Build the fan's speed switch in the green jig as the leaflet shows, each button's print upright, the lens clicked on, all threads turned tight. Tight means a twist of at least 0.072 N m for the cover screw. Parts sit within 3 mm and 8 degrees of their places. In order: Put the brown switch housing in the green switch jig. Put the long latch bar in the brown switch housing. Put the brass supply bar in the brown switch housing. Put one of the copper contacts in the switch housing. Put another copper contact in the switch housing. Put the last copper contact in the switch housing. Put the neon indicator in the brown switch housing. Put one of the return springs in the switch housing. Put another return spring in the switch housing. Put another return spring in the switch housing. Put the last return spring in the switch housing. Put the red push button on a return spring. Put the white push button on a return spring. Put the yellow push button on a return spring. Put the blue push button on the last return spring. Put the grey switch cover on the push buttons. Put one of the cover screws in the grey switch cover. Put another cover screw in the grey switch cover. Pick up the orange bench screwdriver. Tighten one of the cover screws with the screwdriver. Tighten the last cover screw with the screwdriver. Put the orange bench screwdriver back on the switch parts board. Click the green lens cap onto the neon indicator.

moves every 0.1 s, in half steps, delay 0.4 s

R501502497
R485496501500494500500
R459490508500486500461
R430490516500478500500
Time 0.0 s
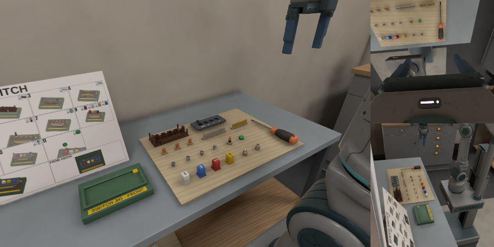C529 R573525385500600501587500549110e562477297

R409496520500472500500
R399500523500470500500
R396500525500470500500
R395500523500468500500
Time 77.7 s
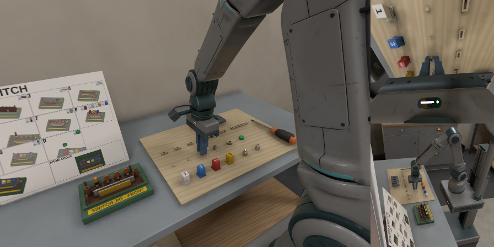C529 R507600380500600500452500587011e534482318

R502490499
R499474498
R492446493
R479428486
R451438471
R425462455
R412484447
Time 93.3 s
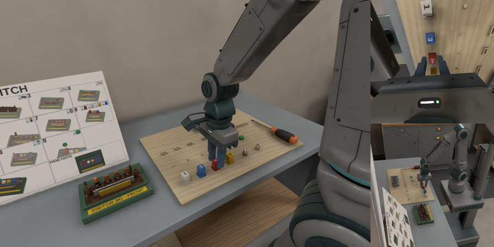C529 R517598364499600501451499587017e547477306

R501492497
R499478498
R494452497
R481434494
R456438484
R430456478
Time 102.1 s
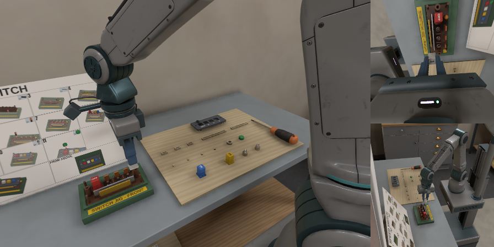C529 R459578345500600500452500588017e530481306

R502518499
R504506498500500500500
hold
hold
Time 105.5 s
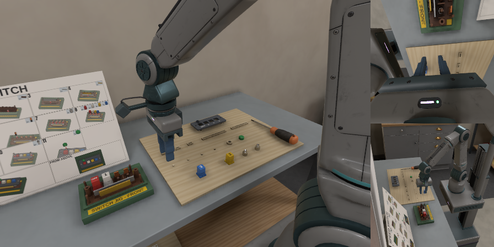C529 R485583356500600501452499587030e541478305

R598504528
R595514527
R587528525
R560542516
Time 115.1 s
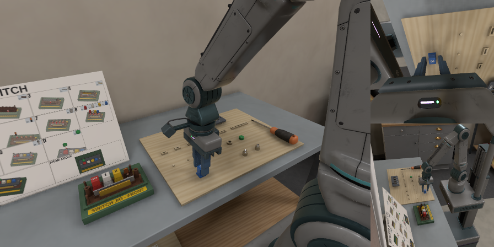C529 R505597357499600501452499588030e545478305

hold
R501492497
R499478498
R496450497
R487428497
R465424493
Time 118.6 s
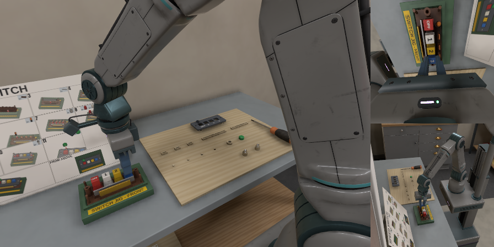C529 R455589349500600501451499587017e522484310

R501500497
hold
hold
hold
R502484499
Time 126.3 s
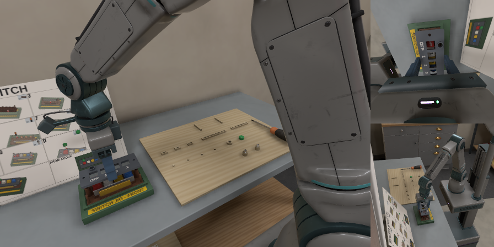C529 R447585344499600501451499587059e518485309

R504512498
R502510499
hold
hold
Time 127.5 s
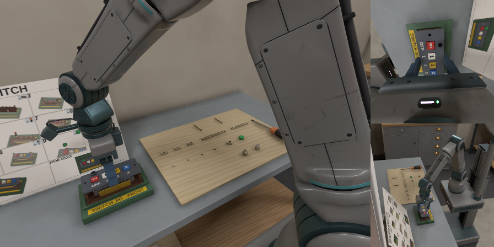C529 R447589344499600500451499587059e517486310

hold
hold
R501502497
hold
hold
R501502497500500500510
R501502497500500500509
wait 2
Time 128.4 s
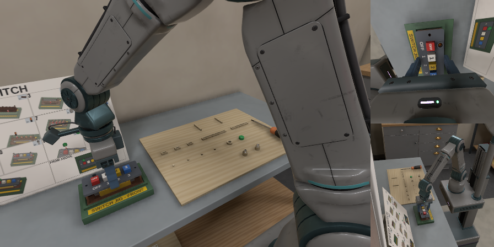C529 R447591344499600500452499587059e516486310

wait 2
R502482499
R507464501
R533460508
R563470517500500500460
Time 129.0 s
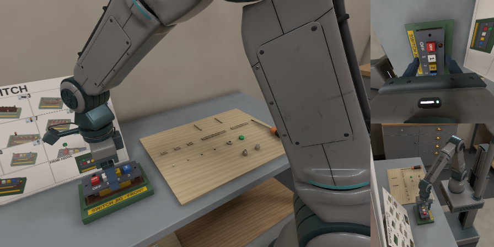C529 R447591344499600500452499587068e516486310

R586484528500500500460
R597494531500500500460
R602500533499500498486
R602500533
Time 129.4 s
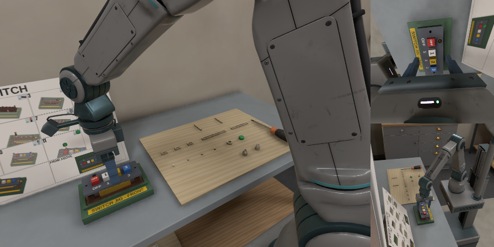C529 R449585345499600500451499587068e520484309

R601502531
R601502531
R602500533
R602500533
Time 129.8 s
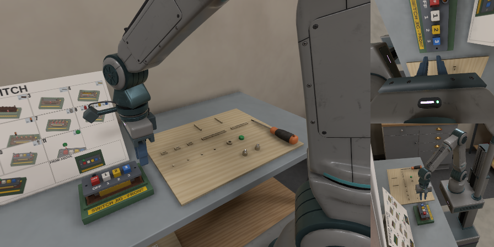C529 R469583352499600500451499587021e533480307

R601502531
R600502532
R600500532
R600500532
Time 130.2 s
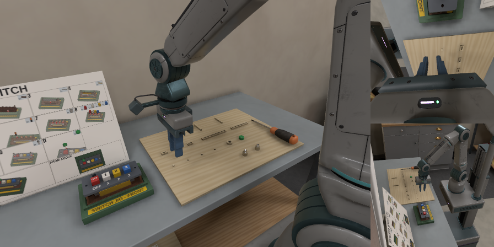C529 R491583360499600500451500587021e544478304

R601502531
R600506532
R595520532
R586538528
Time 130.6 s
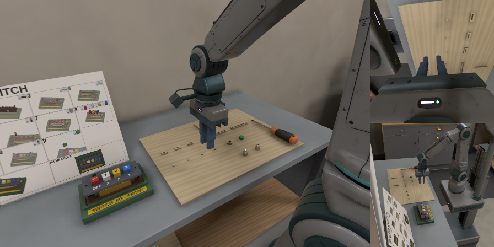C529 R513583367499600500451500587021e552477302

R556550516
R528552506
R510534502
hold
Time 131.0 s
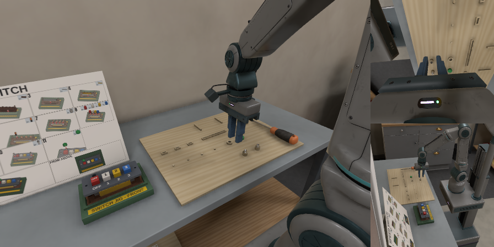C529 R534585375500600500451500587021e554477302

hold
hold
R499508498
R499516498501500502500
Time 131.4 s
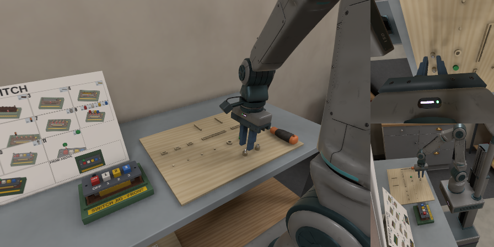C529 R542594378500600500451500587021e550478310

R500522500
R502524499
hold
R501506497
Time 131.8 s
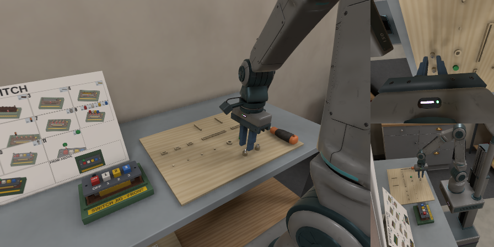C529 R542595378500600500451500587021e549478310

hold
R501502497502500499479
hold
hold
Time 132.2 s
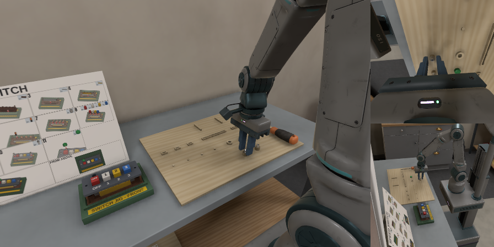C529 R542599378500600501451499587021e547479313

hold
hold
R502500499
hold
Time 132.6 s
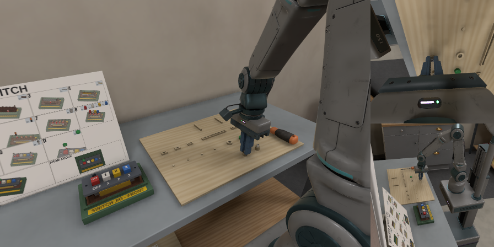C529 R542599378500600501451499587008e548479313

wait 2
R499484498
R499466498
R501456497
R501456497
R487444493
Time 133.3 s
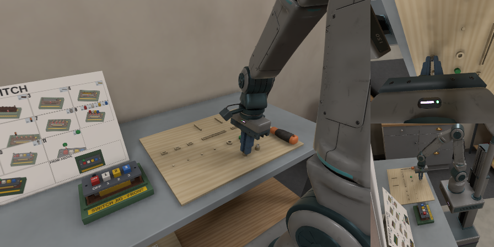C529 R542599378500600501451499587008e548479313

R468436485
R438450476
R416476467
R405492464
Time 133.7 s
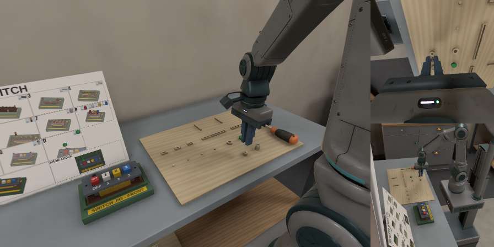C529 R542589378500600501452499587008e552478306

R402498463
R402502463
R399502462
R401502461
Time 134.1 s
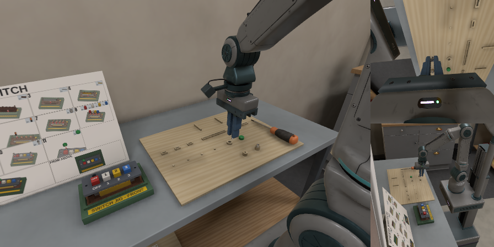C529 R527580372500600502452499587008e556477299

R401500461
R402500463
R400500464
R402502463
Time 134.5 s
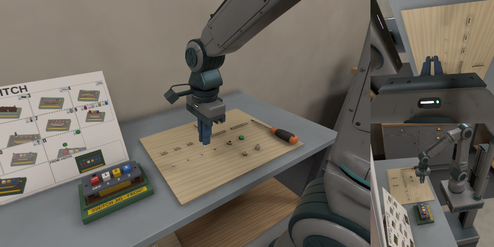C529 R505580364500600501451499587008e552477300

R402502463e438510519
R402502463
R399502462
R402500463
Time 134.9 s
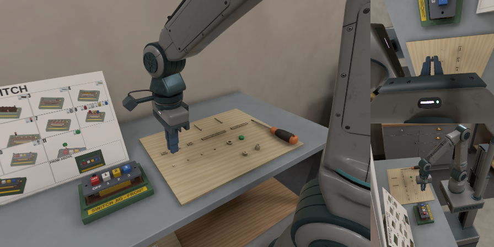C529 R484579356500600501452499587008e545478303

R402500463
R401502461
R402504463
R414512468
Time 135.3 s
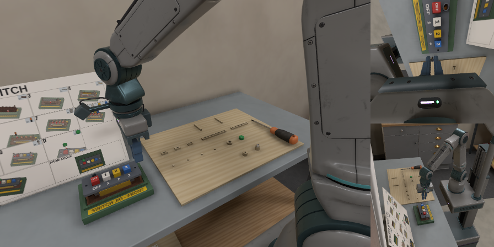C529 R462580348500600501452499587008e532480306

R431520475
R460522484
R487520493
R504512498
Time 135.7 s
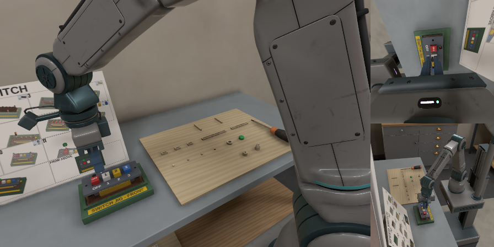C529 R441580340500600501451499587008e518485308

hold
hold
hold
R501506497496502497500
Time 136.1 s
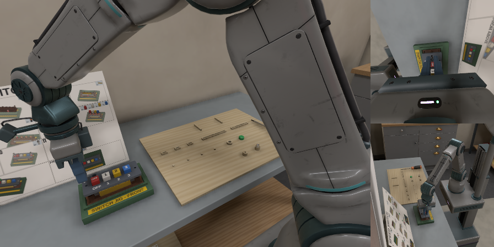C529 R433584337499600501451499587008e510488309

R501512497493502495500
R500514500494500497500
R502512499
hold
hold
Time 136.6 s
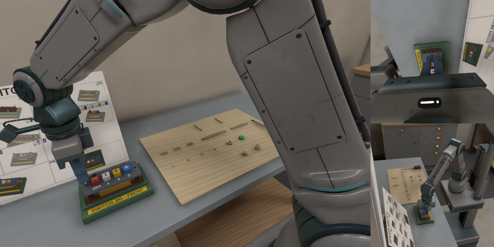C529 R434585337500600500452500588008e510489309

R501496497
R501490497
R501490497
hold
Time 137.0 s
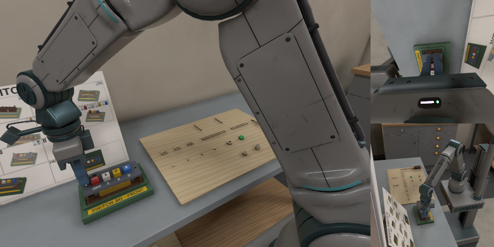C529 R433586337501600497452503588008e508490311

R502500499
hold
hold
hold
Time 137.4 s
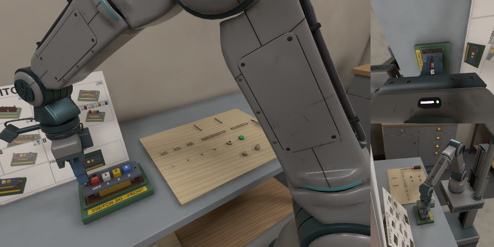C529 R433585337501600497452503588008e509489310

R503506496
R503510496
R503512496
R502510499
R502506499
hold
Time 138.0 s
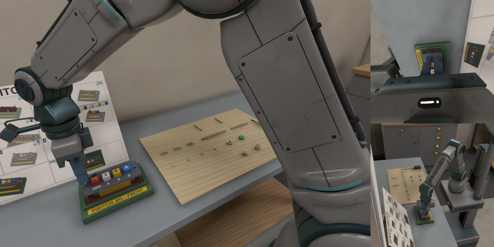C529 R433585337502600497452503588008e509489310

hold
R501506497
R501510497
R502512499
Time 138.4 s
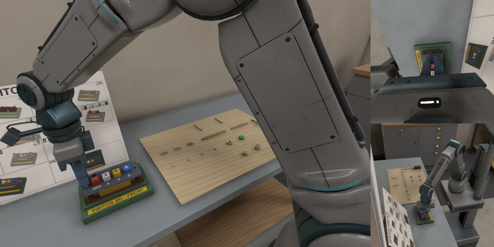C529 R434587337502600497452503588008e508490311

R502510499
hold
R501504497503500501500
R502502499
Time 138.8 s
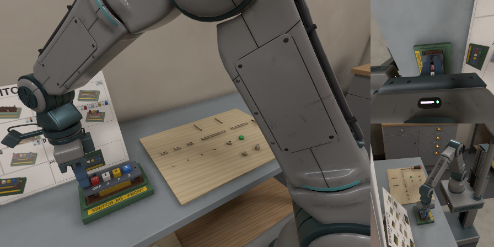C529 R434588337502600497452503588008e508490311

hold
hold
R502498499500500500510
R502500499500500500506
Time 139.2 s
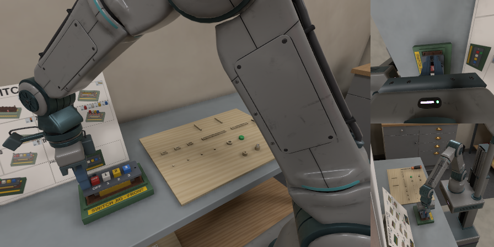C529 R434589337501600498452502588008e508490311

hold
hold
hold
hold
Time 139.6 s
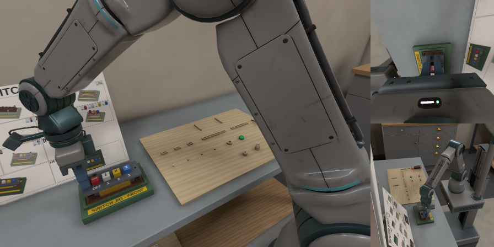C529 R434589337501600498452502588008e508490311

hold
hold
R499476498
R505456502
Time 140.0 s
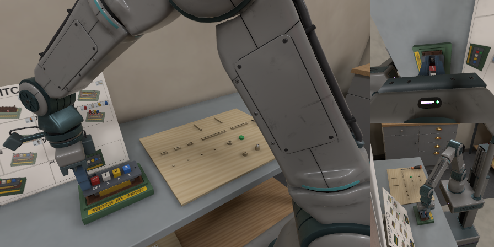C529 R434589337501600498452502588014e508490311

R538458512
R571476524500500500507
R593490533
R602498537
R605500538
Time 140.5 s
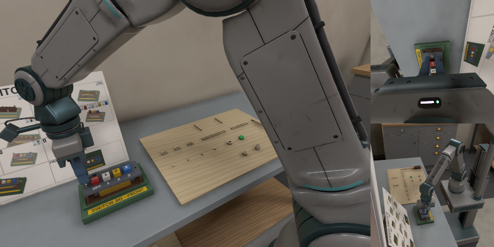C529 R435583337501600498452502588014e510489310

R607500537
R606500535
R605500538502500499500
R605502538
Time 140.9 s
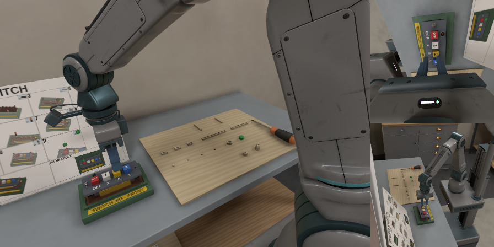C529 R455581345501600498452502588021e523483309

R604502536
R604500536501500502500
R605500538
R605500538502500499500
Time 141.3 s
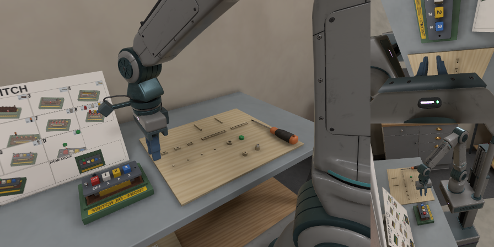C529 R477581354501600499452502588021e537479307

R604502536
R604500536
R605500538
R603500539
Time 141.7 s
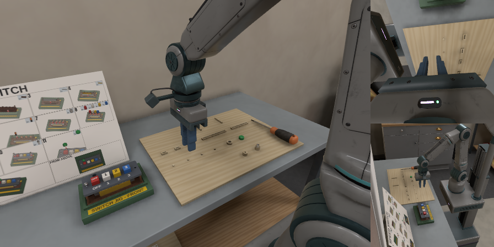C529 R500581363500600499452501588021e547477303

R604502536502500499500
R604502536
R602508537
R595528536501500502500
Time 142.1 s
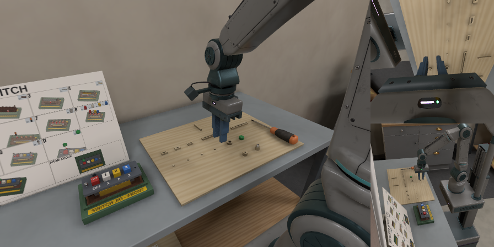C529 R522581372500600499452501588021e553477301

R584548531
R555558519502500499500
R524556508e468512552
R507536501
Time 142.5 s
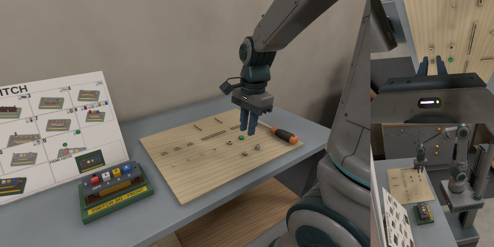C529 R545582380500600500452500588021e554477303

hold
R501502497
hold
hold
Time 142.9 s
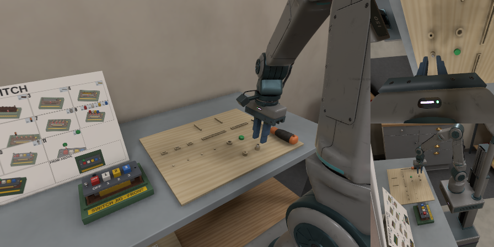C529 R555594384500600500452500588021e549479314

hold
R500508500
R500518500
R500524500
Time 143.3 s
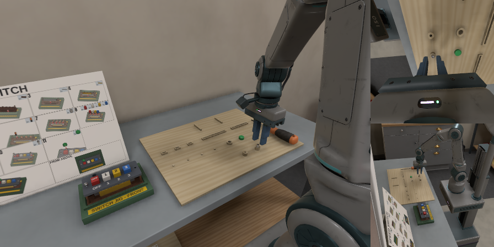C529 R554594384500600501452499588021e548479315

R501522497
R502514499
hold
hold
R501500497500500500479
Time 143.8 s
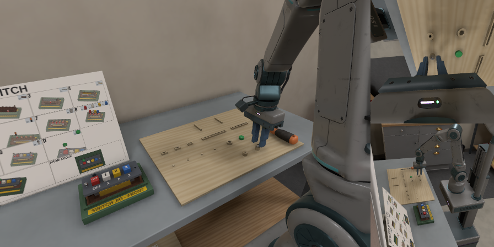C529 R554597385500600501452499588021e547480317

hold
hold
hold
hold
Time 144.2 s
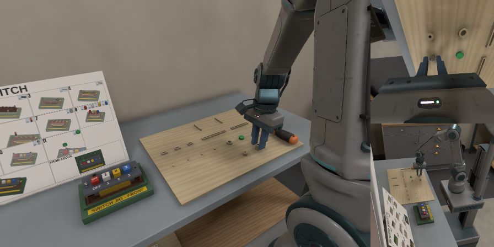C529 R554599385500600501452499588021e546480319

hold
R499484498
R499466498
R501458497
R501456497
R488446495
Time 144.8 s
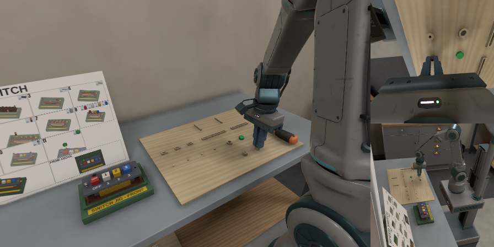C529 R554599385500600501452500588008e546480319

R471436488
R443450477
R417474471
R405492468
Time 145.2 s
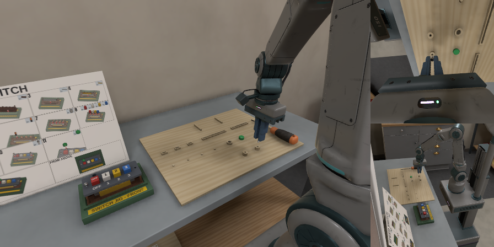C529 R554590384500600501452499588008e550479312

R406498465
R406500465
R403502465
R403502465
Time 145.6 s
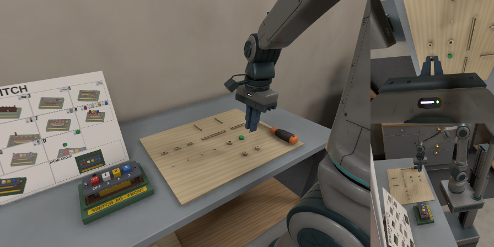C529 R542580380500600501452499588008e554477303

R406502465
R406502465
R404500466
R404500466
